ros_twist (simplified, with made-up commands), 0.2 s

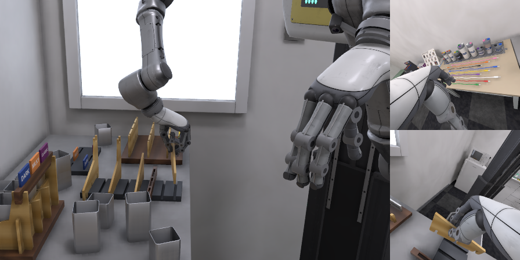R 175 -440 128, -12 -17 -98, -80 60 0, 1, tips 17 40 134, 26 57 135, 7 58 135, -11 44 63. L 445 199 372, 0 0 -100, -100 0 0, 104, tips 9 10 133, 25 -112 135, 6 -113 135, -11 -113 131. Base. Camera 883 438 560, -63 -71 -31, -75 66 4

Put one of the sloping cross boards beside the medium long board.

right_twist: {linear: {x: -0.048, y: -0.138, z: 0.123}, angular: {x: 0.00, y: -0.02, z: 0.64}}
right_gripper: {position: 0.000}
right_thumb: {thumb_x: 0.000, thumb_y: 0.000, thumb_z: 0.000}
right_index: {index_x: 0.000, index_y: 0.000, index_z: 0.000}
right_middle: {middle_x: 0.000, middle_y: 0.000, middle_z: 0.000}
right_ring: {ring_x: 0.000, ring_y: 0.003, ring_z: -0.005}
left_twist: {linear: {x: 0.000, y: 0.000, z: 0.000}, angular: {x: 0.00, y: 0.00, z: 0.00}}
left_gripper: {position: 0.104}
left_thumb: {thumb_x: 0.000, thumb_y: 0.000, thumb_z: 0.000}
left_index: {index_x: 0.000, index_y: 0.000, index_z: 0.000}
left_middle: {middle_x: 0.000, middle_y: 0.000, middle_z: 0.000}
left_ring: {ring_x: 0.000, ring_y: 0.000, ring_z: 0.000}
cmd_vel: {linear: {x: 0.000, y: 0.000}, angular: {z: 0.00}}
